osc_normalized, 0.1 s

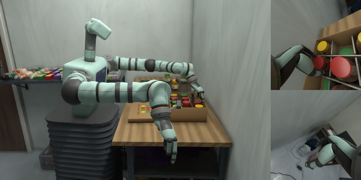R 531 -585 142, 0 1 -100, 33 -94 -1, 38, tips 12 5 104, 13 73 105, 5 37 62. L 677 27 85, 0 0 -100, -76 65 0, 28, tips 12 -12 104, 12 -67 105, 5 -37 53. Base. Camera 543 -1170 546, -18 93 -31, 98 17 -4

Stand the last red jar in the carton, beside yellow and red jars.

[0.000, 0.000, 0.000, 0.000, 0.000, 0.000, 0.05, 0.000, 0.000, 0.000, 0.000, 0.000, 0.000, 0.000, 0.000, 0.000, -0.004, 0.013, 0.076, 0.001, 0.001, 0.014, 0.13, 0.003, 0.018, 0.000, 0.004, -0.021, 0.000, 0.000, 0.004, 0.019, 0.000, 0.000, 0.000]
